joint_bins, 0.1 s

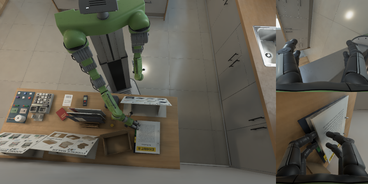R joints -12 -6 27 55 49 -48 -44, 568 3 818, 51 51 -69, 45 53 72, 22, tips 19 -20 146, 18 18 146, -18 18 147, -18 -19 147. L joints -13 -32 2 69 41 -115 -136, -102 225 698, -81 13 -57, 57 -2 -82, 126, tips 19 74 147, 18 -74 146, -18 -74 147, -18 74 147. Torso joints 824. Base. Camera 756 -54 2199, -34 12 -93, 34 94 0

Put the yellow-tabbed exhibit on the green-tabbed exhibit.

131 120 131 134 130 124 127 50 128 128 128 128 128 128 128 128 128 128 128 128 128 128 128 128 128 128 128 255 128 128 128 128 128 128 128 128 128 128 128 128 128 128 128 128
